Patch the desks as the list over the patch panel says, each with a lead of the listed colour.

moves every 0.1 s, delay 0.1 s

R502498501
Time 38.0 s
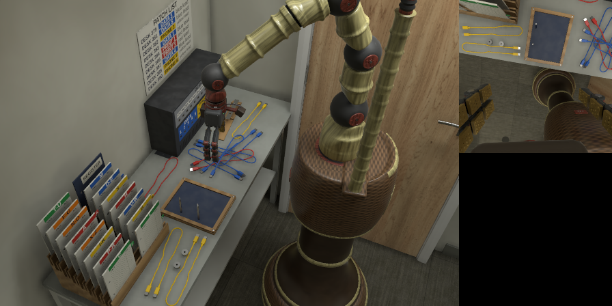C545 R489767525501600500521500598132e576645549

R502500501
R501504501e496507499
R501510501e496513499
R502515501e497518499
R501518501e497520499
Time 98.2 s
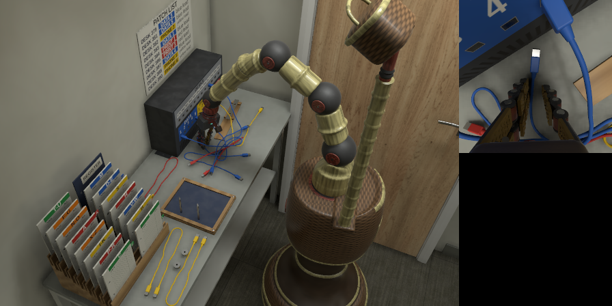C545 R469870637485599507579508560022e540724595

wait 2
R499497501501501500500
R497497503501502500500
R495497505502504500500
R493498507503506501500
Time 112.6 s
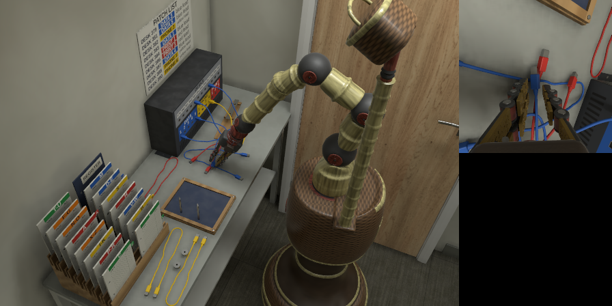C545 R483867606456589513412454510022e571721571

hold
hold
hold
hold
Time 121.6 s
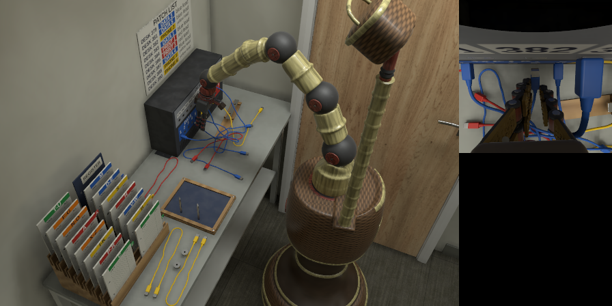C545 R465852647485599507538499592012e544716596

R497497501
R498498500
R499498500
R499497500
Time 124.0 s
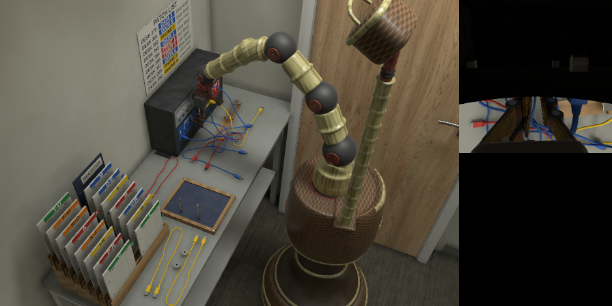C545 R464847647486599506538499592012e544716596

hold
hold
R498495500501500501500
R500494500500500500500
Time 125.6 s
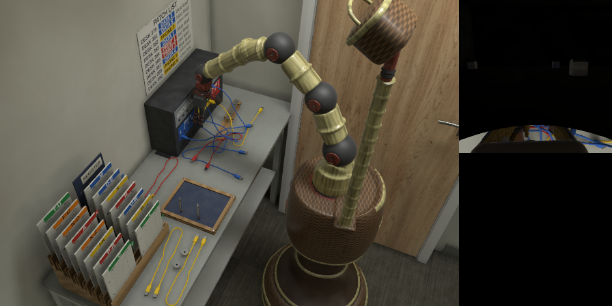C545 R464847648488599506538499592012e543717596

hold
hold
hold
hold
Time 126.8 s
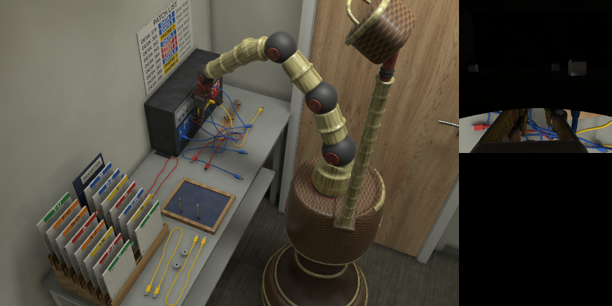C545 R463847648484599507539500592020e545715595

R503499498501502503500
R502499499501501502500
hold
R501498499
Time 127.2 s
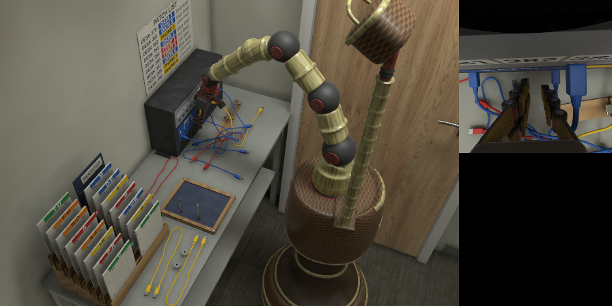C545 R464848647478597510542500591020e547714594

hold
hold
hold
R501498499500500500480
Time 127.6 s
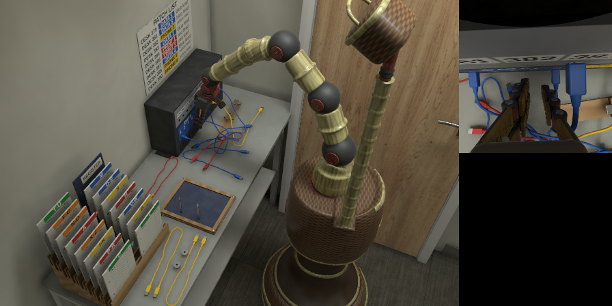C545 R464848647478597510542500591020e547714594

hold
hold
hold
hold
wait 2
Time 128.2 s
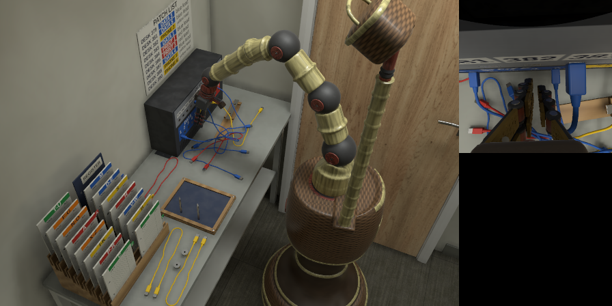C545 R464847647478597510542500591003e547714594

hold
hold
hold
R504498497500500500523
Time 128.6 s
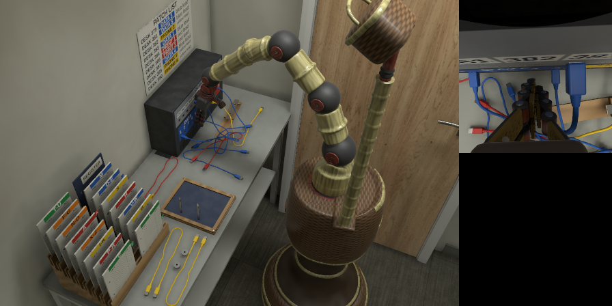C545 R464847647478597510542500591000e547714594

R508498495500499500500
R510498491500495499500
R509499488499490497500
R503501485499483495500
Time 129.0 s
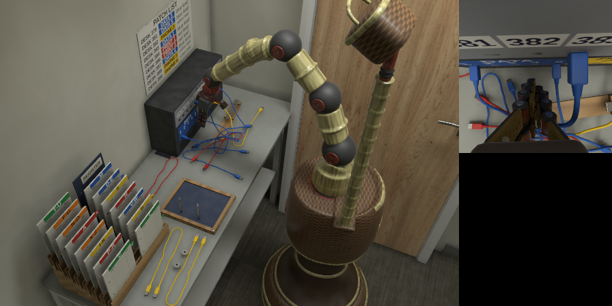C545 R466847646478597509540500592000e549713593

R497503483499478493500
R494506483499477493500
R493509484499479494500
R496513487500485496500
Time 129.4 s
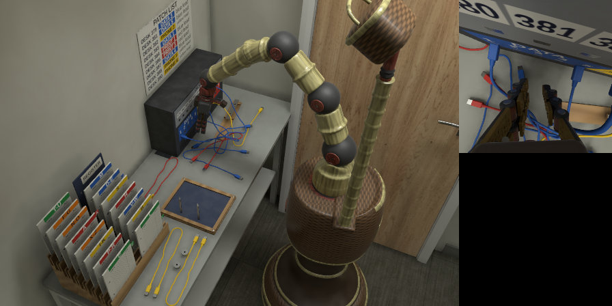C545 R466849639486599502510499600023e545714593

R499516489500492498500
R499517491500497499500
R497515493500499500500
R498510494
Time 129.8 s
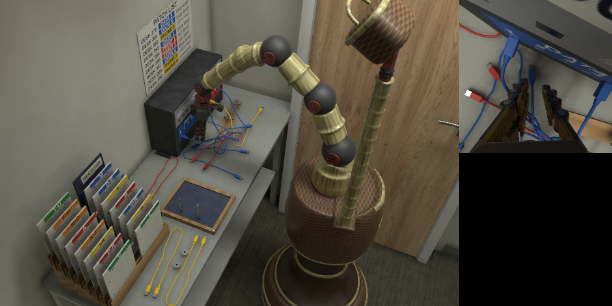C545 R464857634490600500494500600023e540718594

R500505496
R501501497
hold
hold
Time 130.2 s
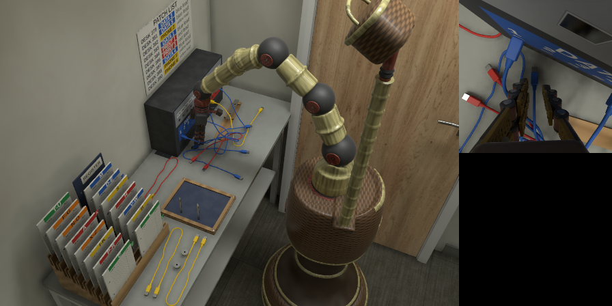C545 R463860633490599500494500600023e538720594

hold
R500502499500501500500
R500507499500502499500
R500512499500503498500
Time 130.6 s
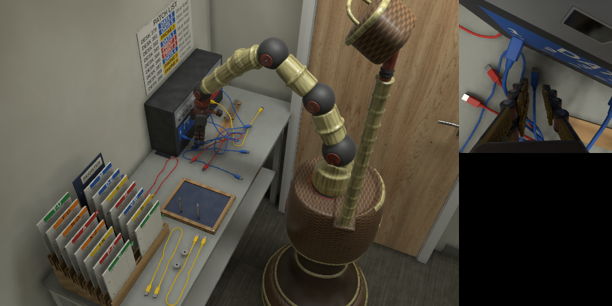C545 R463861632490600500495500600023e538720594

R500514498500503498500
R500510498
R500504499
hold
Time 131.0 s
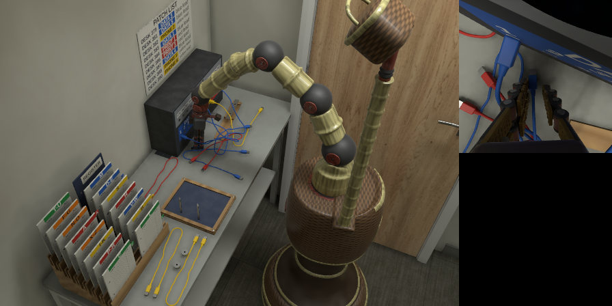C545 R463867632493600500498500600023e535724595

hold
R501499500
hold
hold
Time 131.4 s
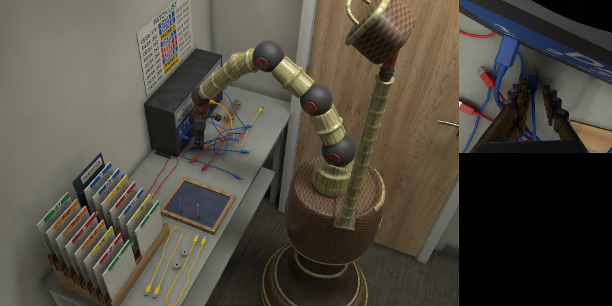C545 R463867632492600500498500600023e534724595

R501498499
R501498499500501500477
hold
hold
hold
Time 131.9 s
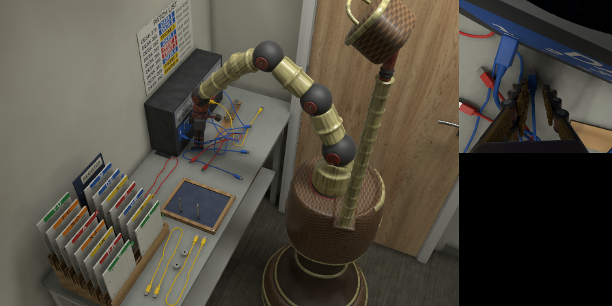C545 R463867632493600500499500600023e534724595

hold
hold
hold
hold
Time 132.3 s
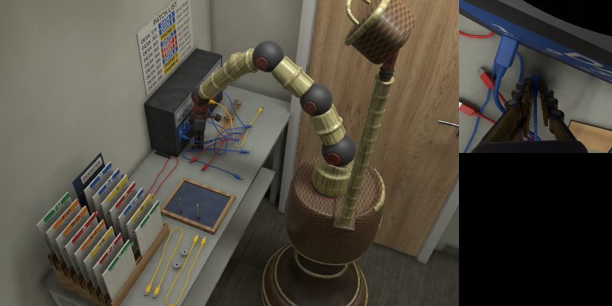C545 R463867632493600500499500600013e534724595

hold
hold
hold
hold
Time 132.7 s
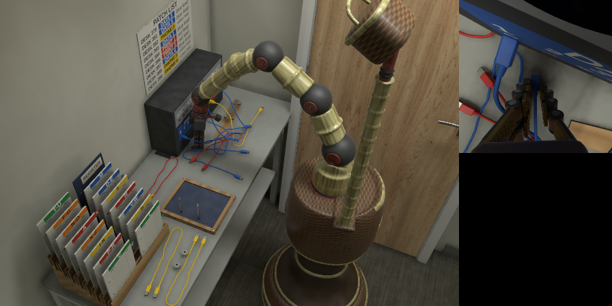C545 R463867632493600500499500600012e534724595

R502494500500500502500
R503489501501501504500
R505482502501503506500
R507477503500505509500
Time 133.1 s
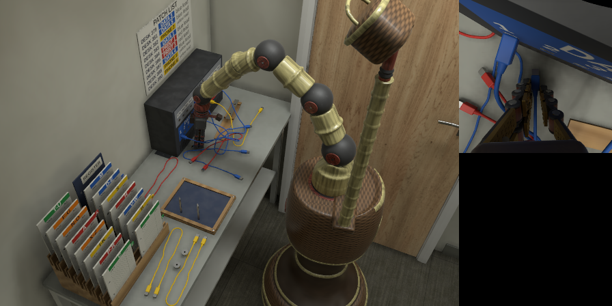C545 R463866633490599500500500600012e536722595

R508474506500509512500
R510476509501513515500
R511479510503517518500
R511482512504519518500
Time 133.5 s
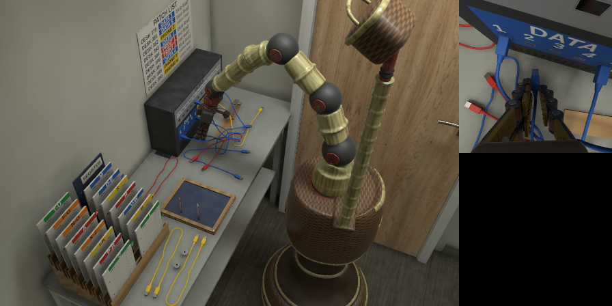C545 R466856635472596504513500599012e548714592

R509486512504516516500
R506490512504512513500
R503494512504509511500
R498497512504506509500
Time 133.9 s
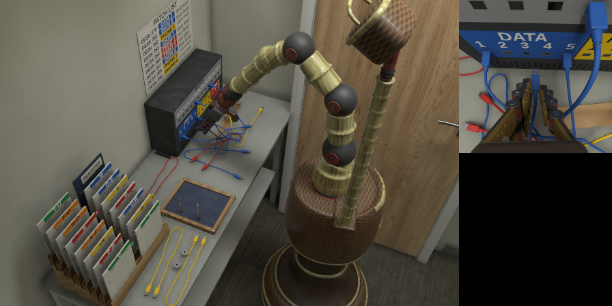C545 R469850641453586518537501593012e560712587

R496500509503503506500
R496500506502501503500
R497499503
hold
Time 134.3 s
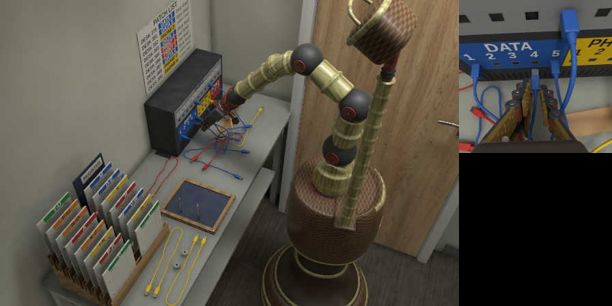C545 R468850645446580525542500591012e566721584

hold
hold
hold
R498499500500499501500
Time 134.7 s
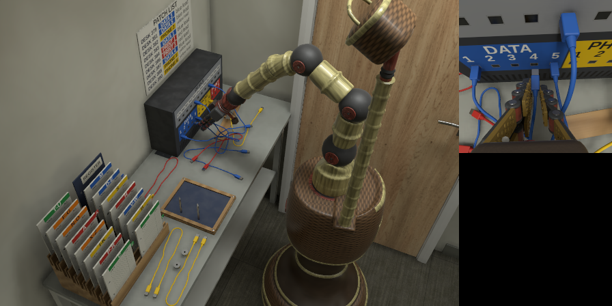C545 R468850646446580525542500591012e566721584

R496500502500498501500
R496499502500498501500
R496499501
R497498501
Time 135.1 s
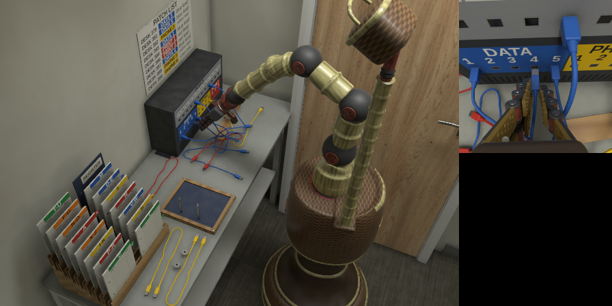C545 R466851646445580524540501592012e565722584

R498498501
R498498501
R498498500
R497498501
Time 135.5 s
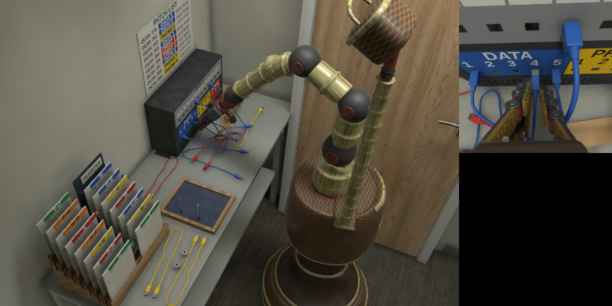C545 R465851647444580523540501592012e564723585

R496498501
hold
hold
hold
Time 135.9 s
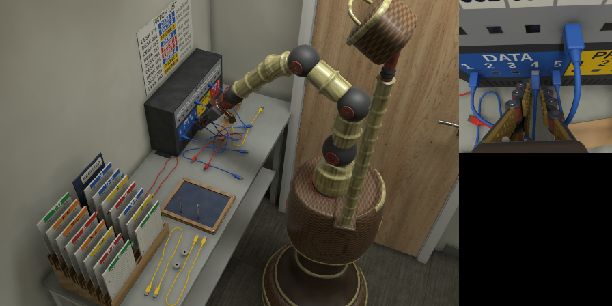C545 R464851647445580524540500592012e563723585

R497498501
R495498502
R493497504
R490497505
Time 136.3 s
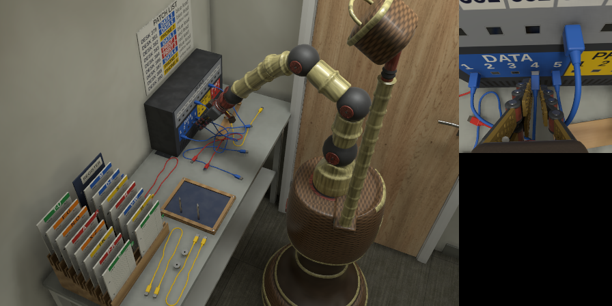C545 R464851647445580524540500592013e563722586

R488497506
R488497506
R490497505
R492497504
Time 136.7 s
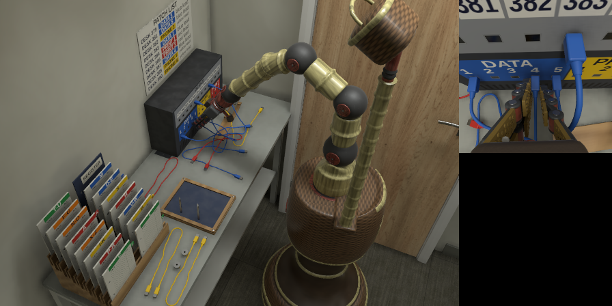C545 R462850648445581523540500592012e560722588

R494498503
R497498501
R498498501
R499498500
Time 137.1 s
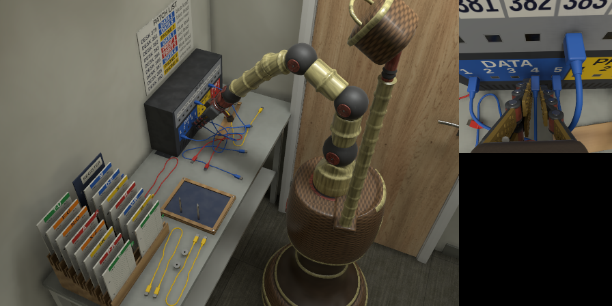C545 R462850648445580523540500592012e561722587

hold
hold
hold
R499498500500500501511
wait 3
